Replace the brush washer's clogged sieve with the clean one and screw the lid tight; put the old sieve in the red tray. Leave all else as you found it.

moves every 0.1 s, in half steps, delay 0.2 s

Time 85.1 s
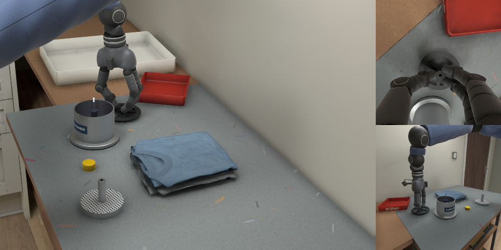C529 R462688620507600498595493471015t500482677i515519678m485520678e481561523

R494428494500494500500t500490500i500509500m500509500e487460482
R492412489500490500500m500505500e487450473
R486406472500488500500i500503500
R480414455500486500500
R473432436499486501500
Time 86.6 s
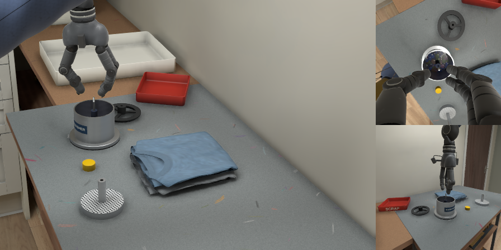C529 R447659583507600500600493493035t500470677i515528678m485528678e483540488

hold
hold
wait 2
R499510499t500505500i500495500m500495500
R499526499
R497542497t500505500i500495500m500495500
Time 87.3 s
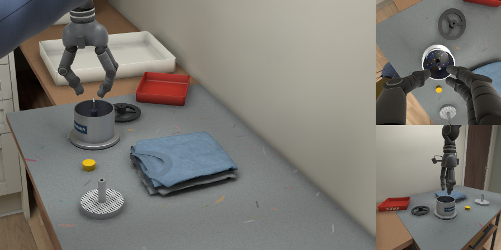C529 R447659583507600500600493493035t500471677i515528678m485528678e483541489

R497550500t500505500i500494500m500495500
R497550500t500505500i500495500m500495500e511526517
R497546500t500505500i500494500m500495500
R496534499t500505500i500494500m500495500
R497524500t500505500i500498500m500495500
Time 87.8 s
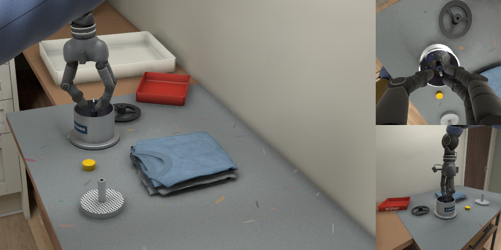C529 R448670583507600500600493493020t500478677i515520678m485521678e486546492

R496512499t500505500i500499499m500495500
Rt500505500m500495500
Rt500505500m500495500
R497498500t500505500m500495500
Rt500500499i500499500m500495500
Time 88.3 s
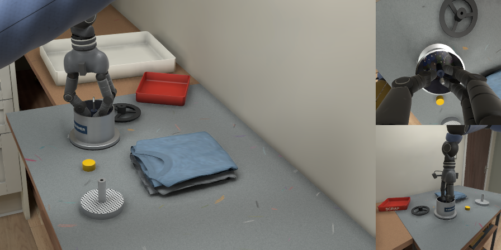C529 R447676583507600500600493493008t500486677i515520678m485513678e487549494

Rt500506497i500494498m500496498
Rt500517492i500486495m500489495
Rt500527485i500478491m500482490
Rt500528484i500476490m500483491
Ri500474489
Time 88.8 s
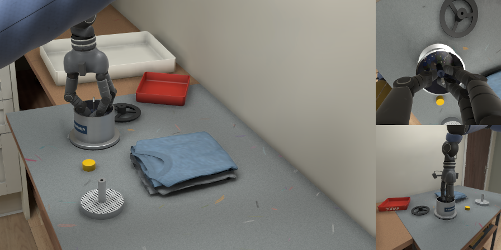C529 R447676583507600500600493493001t500489676i515520678m485506676e487549494

R497490500
R497482500
R497474500t500525486
R497466500
R497452500
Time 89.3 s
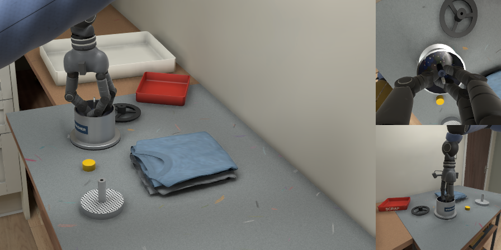C529 R448675583507600500600493493000t500491675i515520678m485501674e487548493

R497436500
R497424500e482464479
R497420500e479460479
R496420501e480464480
R497428500e482468482
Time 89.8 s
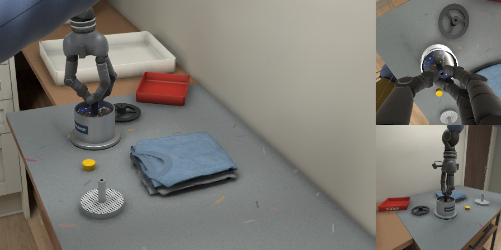C529 R448661583507600500600493493000t500492675i515520678m485501674e483540488

R497442500e473460484
R497458500e469456489
R497484500e479472496
hold
Ri500473488
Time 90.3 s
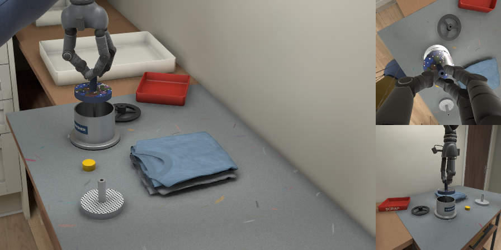C529 R447647583507600500600493493000t500492675i515520678m485501674e477531484

R499496499
hold
hold
hold
hold
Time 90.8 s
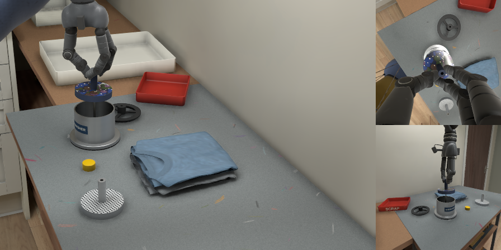C529 R447647583507600500600493493000t500492675i515520678m485501674e476529484

R506486517500504500500
R515478535500508500500
R529480561499512499500
R541490581499514499500
R549496592501516499500e485512571
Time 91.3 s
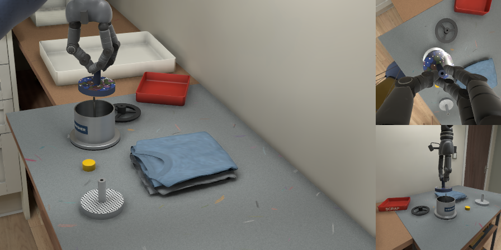C529 R451644590507600499599493488000t500492675i515520678m485501674e475529489

R552498592501516499500e484514572
R550496591501516499500e481516575
R549496592501514499500
R550498594503514497500t500524487i500472487
R549498595503516497500
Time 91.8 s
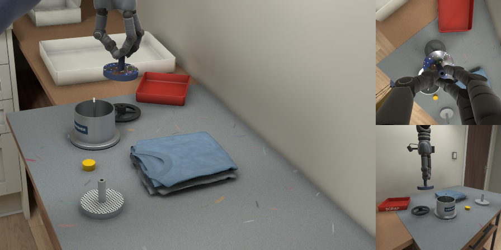C529 R465644614506600498596494474000t500492675i515520678m485501674e469533509

R549498595501516499500
R550498594500516497500
R549500592501516496500
R549506592501516496500
R548524588503518497500
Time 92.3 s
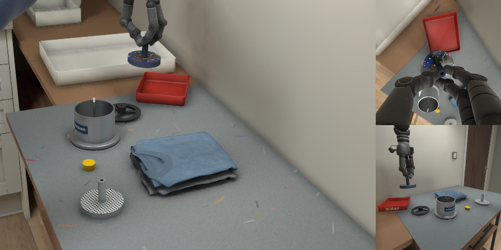C529 R478644637505600497592494462000t500492675i515520678m485501674e463538528

R542542579503520497500
R531560560500518497500
R520568537500516497500
R508558517503512497500
R503540506503508497500
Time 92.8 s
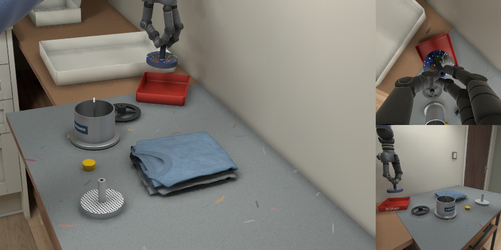C529 R489655657505600495585493447000t500492675i515520678m485501674e453554552

R497518500
R497506500
hold
hold
R496496499
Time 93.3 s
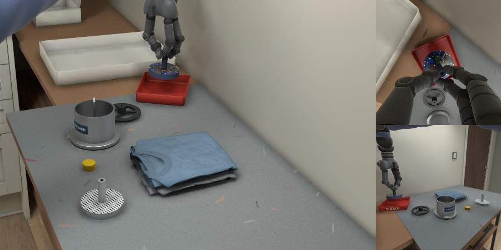C529 R490663658506600496582493443000t500492675i515520678m485501674e455560555

hold
hold
hold
R499514496
R500532494
R500548494t500523487i500471486
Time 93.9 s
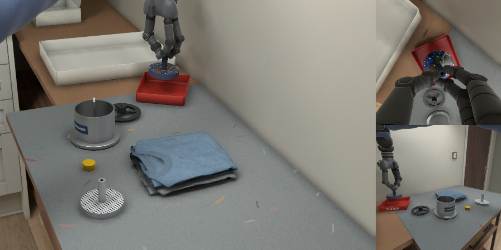C529 R490664658506600496582493443000t500492675i515520678m485501674e456561554

R500550497
R497544497
R496530499
R496520499
R496516499
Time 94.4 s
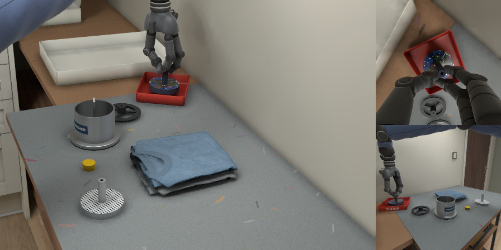C529 R490676657506600496582493443000t500492675i515520678m485501674e459567554

R499510499
hold
R499500499
hold
Rt500518491i500478491m500491495
R497498500500502500500t500506498i500492498m500497499
R497498500500504500500t500499500i500501500m500501500
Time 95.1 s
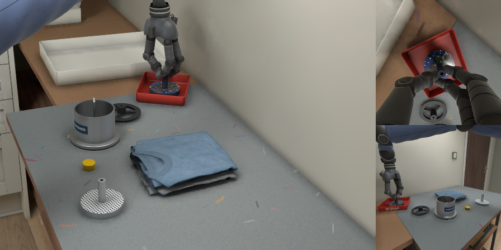C529 R490678657506600496582493443000t500492675i515519678m485501674e460568554

R499498499500504500500t500498500i500502500m500502500
Rt500497500i500503500m500503500
R497494497t500496500i500503500m500504500
R496488499t500485500i500512499m500518502
R497468500t500483501i500513500m500522503
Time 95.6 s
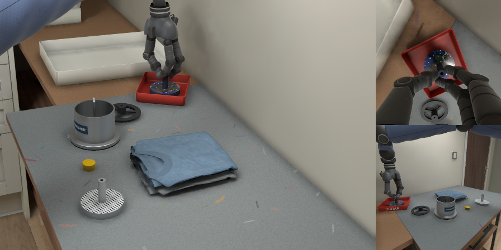C529 R490678657506600496581493441001t500489676i515522678m485503674e460568554

R497446497501500499500i500508500m500519503
R494422489507498496500i500500501m500511502
R492412475514494492500i500495500
R489424452518494487500t500499500i500495500
R485448433521494485500m500502500e560444381
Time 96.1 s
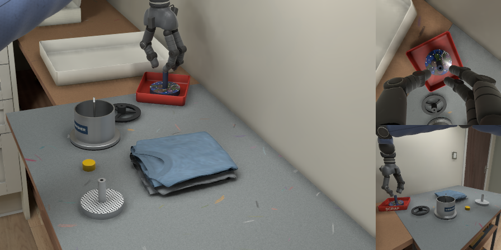C529 R490666656509600500581493442036t500471677i515533678m485526678e463557545

R481470421523494483500e563456370
R478484409523494483500e566470365
R475496398524494482500e563482362
R474498391526494480500e554486362
R472500387524494479500e546492367
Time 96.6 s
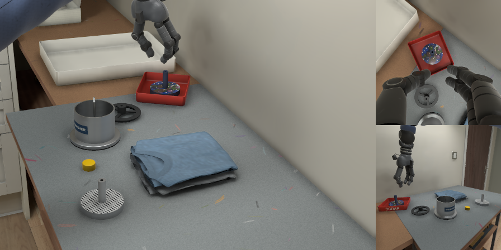C529 R487656636524595521583491445035t500471677i515529678m485528678e478545510

R472500384524494476500e537496376
R472502387523494475500e529500387
R474502388521494473500e522504403
R474502388519496476500e533530408
R474500388511498480500e533538420
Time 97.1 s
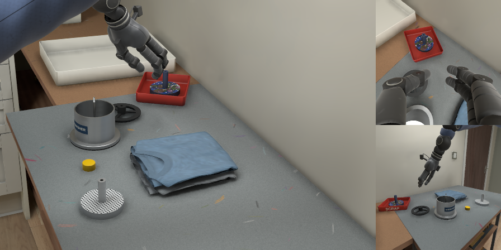C529 R481656607542580543584485447035t500471677i515529678m485529678e487543479

R478500390499498487500
R479496391483500500500
R478494392470500510500
R479494394465500515500e490486425
R481496395465500518500e490490425
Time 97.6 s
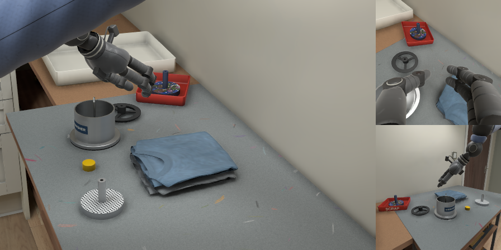C529 R475656577548575545583477449035t500471677i515529678m485529678e490546458

R482496400466500520500e495500426
R483494404469500520500e489494429
R482494402469498522500e486494426
R479494397469498522500e492506424
R481496392469498525500e498524421
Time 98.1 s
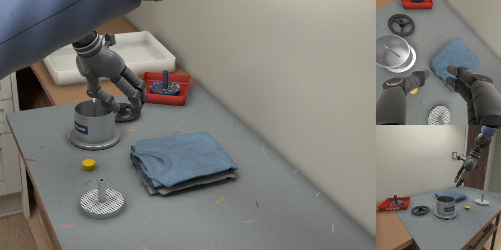C529 R470656549535591523587478457035t500471677i515529678m485529678e487543438

R481496392472498528500e499534417
R481500392474496528500e500542415
R481510395477494525500e503550421
R483534412484496518500e507558434
R485552436491496508500
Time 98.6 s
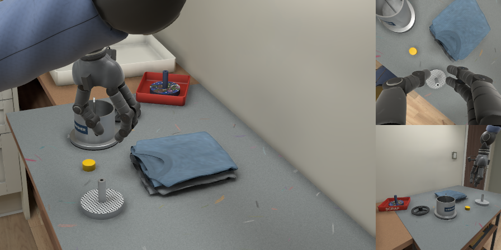C529 R465657520513599503593489465035t500471677i515529678m485529678e486552415

R489554463494496503500
R494542486
R497524497
R496506499500498500500
hold
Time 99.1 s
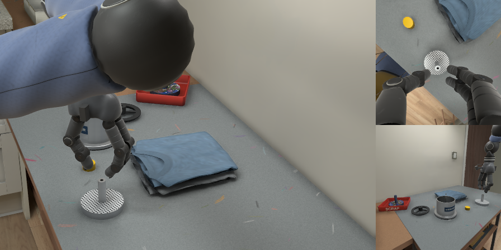C529 R463669508507600498595493468035t500471677i515529678m485529678e489561410

R499496499500500500500
hold
hold
hold
R496504504t500504500i500497500m500497500
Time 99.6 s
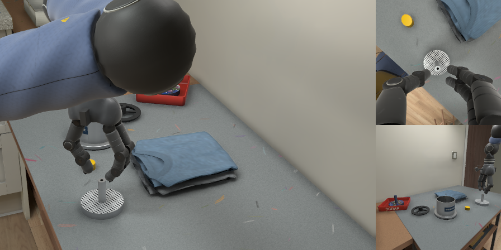C529 R463670508507600498595493469035t500471677i515529678m485529678e489562410

R494512508t500505500i500495500m500495500
R494520508t500505500i500495500
R496522504t500505500i500495500m500495500e506510503
R497522503t500505500i500495500m500495500
R497520500t500505500i500495500m500495500
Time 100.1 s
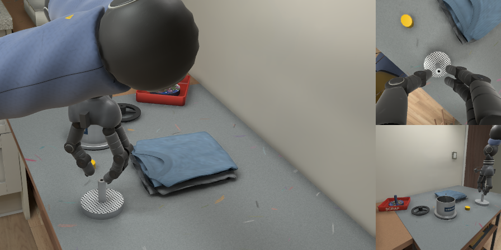C529 R462674510507600498595493469026t500476677i515524678m485524678e490562413

R497516500t500505500i500495500m500495500
R497510500t500505500i500495500m500495500
R497504500t500505500i500495500m500495500
Rt500505500i500495500m500495500
Rt500505500i500495500m500495500
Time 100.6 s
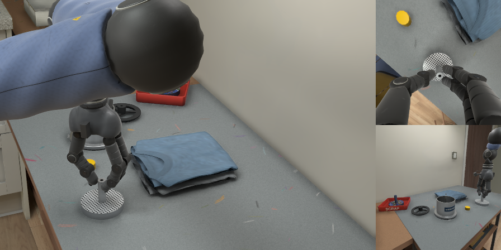C529 R463679510507600498595493469011t500483677i515517678m485517678e492564415

Rt500500499i500495500m500499500
Rt500499500i500495500
R497494500i500494500
R497476500t500504499i500499499m500497499
R497454500t500508497i500497497m500495498
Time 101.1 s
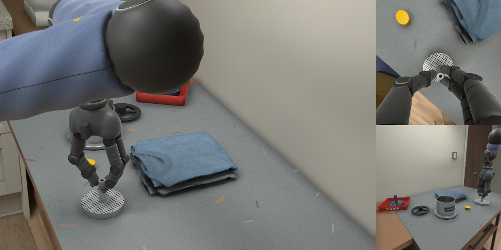C529 R463679510507600498595493469006t500485677i515512679m485514678e492564414

R496432501i500497497m500494498e482478479
R496420504500498500500t500507497i500495498e476468481
R494408517500494500500m500493498e476458490
R493404530500492500500t500508497m500492497e476452507
R488410551499492499500i500496498e480440537
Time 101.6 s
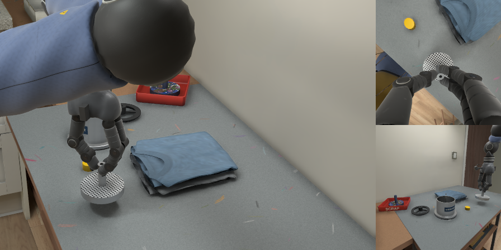C529 R462664510507600498595493470002t500487676i515509677m485514678e486556411

R483426571497490500500e484436561
R480450590499490501500e490438583
R480470599500492500500i500497499e494448593
R478486603500492500500e498458600
R475496603501492501500e498470600
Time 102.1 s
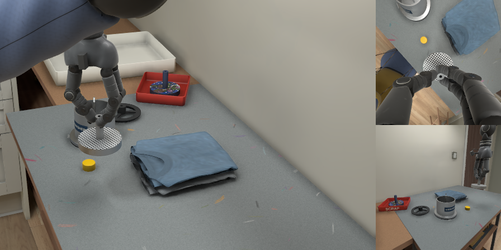C529 R459645528507600498597493478001t500487676i515509677m485513678e482538430

R475498603503494500500e498476600
R477498605503494500500e495482600
R477498605503494500500e492486600
R477500605503492500500e490490598
R477498605503492500500e488492596
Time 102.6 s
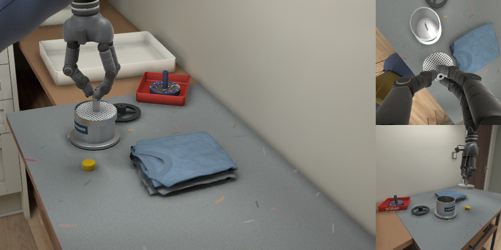C529 R453644555507600498598493484001t500487676i515509677m485513678e479529460

R478502600501494499500e487496595
R480508588501494499500e490502583
R484516569503494500500e494510565
R491524540
R496528513t500508497m500491497
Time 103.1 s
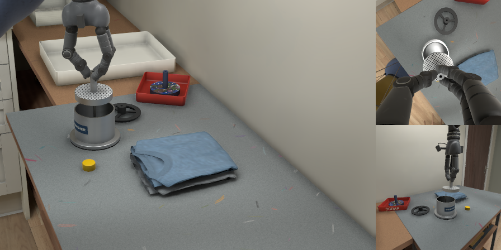C529 R448646581507600498599493491001t500487676i515509677m485513678e474528485

R497518500
hold
hold
hold
Ri500498500m500491496
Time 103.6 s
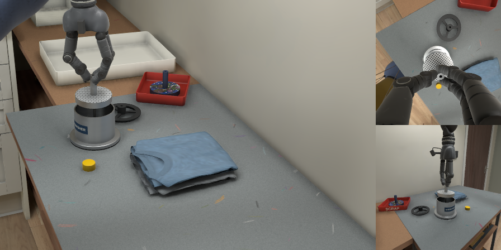C529 R448650585507600499599493491001t500487676i515509677m485513678e476530487

hold
hold
R499500501496500496500
R499504501492500494500
R496506504
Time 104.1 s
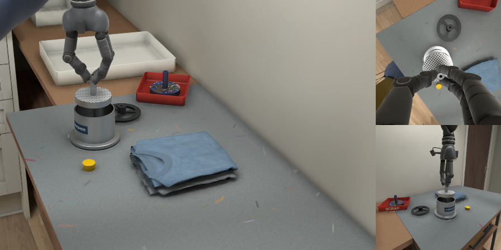C529 R448650585507600500599493491001t500487676i515509678m485513678e476530487

R499508501
R499506499
R497506497
hold
hold
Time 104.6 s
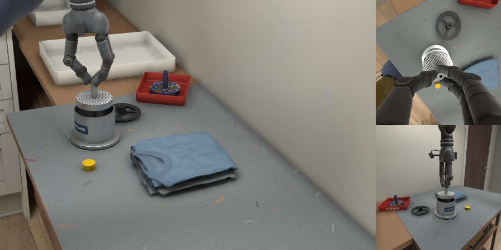C529 R448653585509599496599490491001t500487676i515509678m485513678e474530491

hold
hold
R497504500
R497510500
R497512500
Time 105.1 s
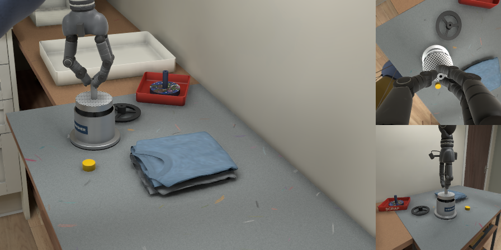C529 R448653585509599496599490491001t500487676i515509678m485513678e475530492

R497510500
R497506500
hold
hold
hold
